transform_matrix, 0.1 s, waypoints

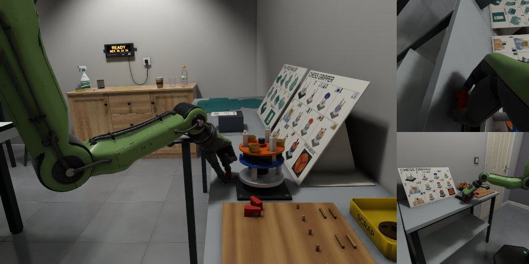R 532 -130 16, 20 -31 -93, 84 54 0, 16, tips 15 24 124, 15 67 125, 6 44 71, -10 41 63. Base. Camera 53 -676 352, 56 78 -27, 80 -59 -5
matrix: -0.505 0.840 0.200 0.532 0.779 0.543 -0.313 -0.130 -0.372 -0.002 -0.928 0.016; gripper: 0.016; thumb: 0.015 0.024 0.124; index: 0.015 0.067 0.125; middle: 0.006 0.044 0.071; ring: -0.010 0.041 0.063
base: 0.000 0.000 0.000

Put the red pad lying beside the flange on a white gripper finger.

matrix: -0.510 0.837 0.199 0.532 0.780 0.548 -0.304 -0.130 -0.363 0.000 -0.932 0.017; gripper: 0.002; thumb: 0.016 0.038 0.121; index: 0.017 0.053 0.121; middle: 0.006 0.044 0.069; ring: -0.010 0.041 0.062
base: 0.000 0.000 0.001
